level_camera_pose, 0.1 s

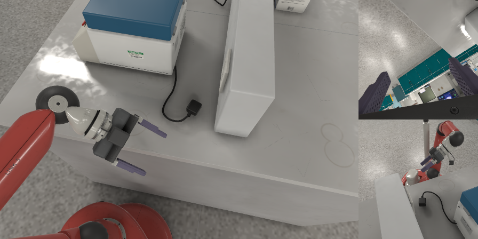R -57 499 184, 79 57 -23, 47 -32 82, 91. Camera 1436, 2 87 48, 100 -2 0
R486625296579557477547468582091

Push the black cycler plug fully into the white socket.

R490624301570568479561458567087
